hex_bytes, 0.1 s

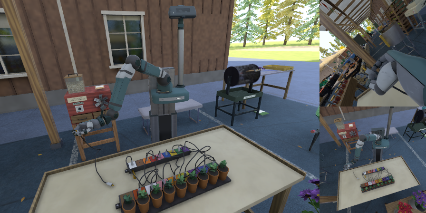R -439 408 687, -6 11 -99, -99 12 7, 2, tips 17 34 107, 19 55 109, 6 46 62. Base. Camera 712, -2 37 93, 100 5 0

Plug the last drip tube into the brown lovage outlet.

9817ED81A80180F806FFF8007DA8197FB81E81F800800800800800800
